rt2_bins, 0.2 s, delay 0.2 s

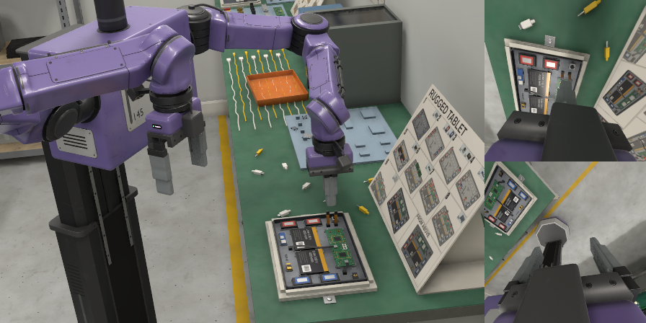R 370 -248 333, 0 0 -100, 0 -100 0, 94. L 471 138 87, 1 -1 -100, 84 55 0, 0. Base. Camera 1003 -1065 882, -47 75 -46, 87 49 -8

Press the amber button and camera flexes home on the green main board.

0 128 128 128 128 128 128 0 137 115 119 128 128 128 254 128 128 128
